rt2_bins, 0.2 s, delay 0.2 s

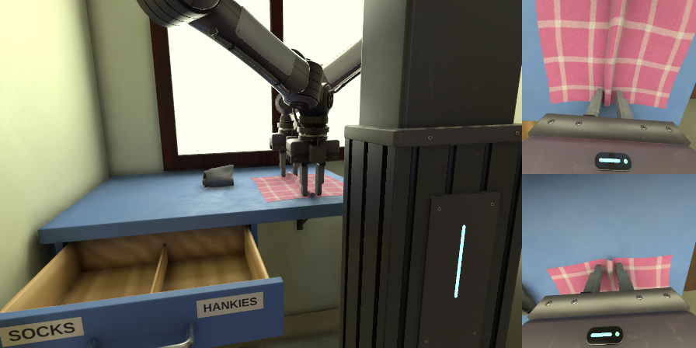R 451 16 753, 1 0 -100, -2 -100 0, 26. L 237 21 754, 8 0 -100, -2 -100 0, 24. Base. Camera -420 251 941, 96 -16 -21, -17 -98 -3

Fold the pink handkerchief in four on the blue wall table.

0 128 128 128 128 128 128 222 128 128 128 129 127 128 223 128 128 128
